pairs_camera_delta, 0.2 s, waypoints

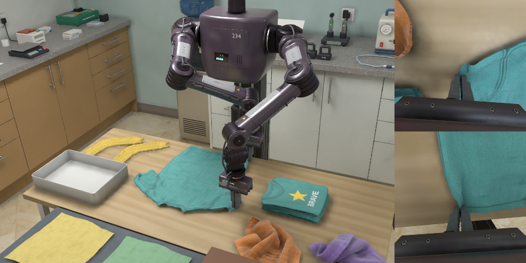R 219 111 1817, 5 88 48, -89 -18 43, 3. L 139 263 1544, 5 88 47, -84 -21 50, 2. Base. Camera 985, -5 -88 -47

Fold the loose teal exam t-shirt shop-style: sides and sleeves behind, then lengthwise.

R: position x=+0 y=+2 z=+1 rotation rx=+0.1 ry=+0.0 rz=+0.0 grip=-3 | L: position x=+1 y=+3 z=+1 rotation rx=+0.1 ry=+0.1 rz=+0.0 grip=-2 | base forward=+0 left=+0 turn_left=+0.0
